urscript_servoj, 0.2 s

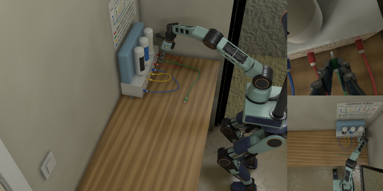R joints 4 53 -38 67 44 57 -46, 682 -257 57, 29 -1 -96, -2 -100 1, 14. Torso joints 272. Base. Camera 262 1455 1472, 22 -67 -71, -96 -26 -6
servoj([0.0768, 0.9329, -0.6570, 1.1651, 0.7745, 0.9894, -0.8065])
rq_move(230)
set_torso([0.272])
set_base([0.000, 0.000, 0.0000])

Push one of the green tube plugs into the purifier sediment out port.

servoj([0.0849, 0.9514, -0.6527, 1.1276, 0.7755, 0.9973, -0.7919])
rq_move(255)
